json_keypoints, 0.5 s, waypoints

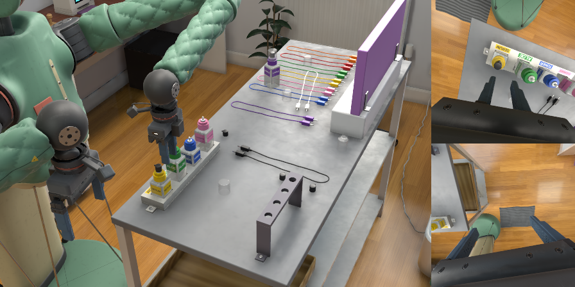R 523 -444 287, 0 0 -100, 0 -100 0, 110. L 525 -53 150, 0 0 -100, 6 100 0, 33. Base. Camera 1050 -1091 998, -29 76 -58, 95 32 -4
{"right": {"points": [523.1, -444.4, 406.7, 522.9, -379.4, 286.6, 522.9, -509.4, 286.7]}, "left": {"points": [525.0, -53.3, 269.6, 526.3, -26.5, 149.7, 523.1, -79.4, 149.5]}, "base": [0.0, 0.0, 0.000]}

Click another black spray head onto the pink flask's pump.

{"right": {"points": [523.8, -443.7, 406.6, 523.7, -378.9, 286.5, 523.7, -508.9, 286.7]}, "left": {"points": [635.1, 14.6, 235.4, 621.1, 37.1, 115.4, 649.3, -7.7, 115.4]}}
